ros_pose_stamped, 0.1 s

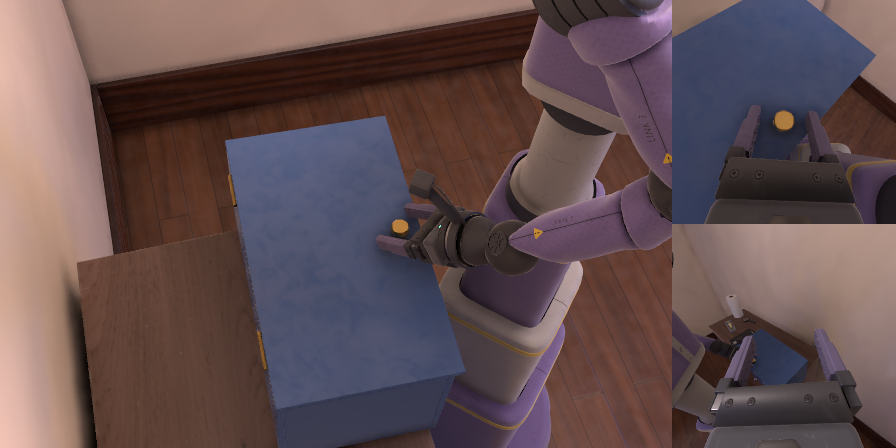R 320 -68 1456, 4 100 -7, 100 -3 6, 68. L 142 189 1074, 81 -10 -57, -13 -99 -1, 52. Camera -57 743 2015, 25 -46 -85, -86 -51 3
right_pose: {position: {x: 0.3196, y: -0.0685, z: 1.4562}, orientation: {x: -0.513, y: -0.522, z: -0.504, w: 0.459}}
right_gripper: {position: 0.0680}
left_pose: {position: {x: 0.1422, y: 0.1888, z: 1.0739}, orientation: {x: 0.886, y: -0.058, z: 0.460, w: 0.027}}
left_gripper: {position: 0.0518}

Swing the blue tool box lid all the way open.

right_pose: {position: {x: 0.3198, y: -0.0683, z: 1.4562}, orientation: {x: -0.512, y: -0.522, z: -0.504, w: 0.459}}
left_pose: {position: {x: 0.1419, y: 0.1883, z: 1.0746}, orientation: {x: 0.886, y: -0.058, z: 0.460, w: 0.027}}
left_gripper: {position: 0.0488}
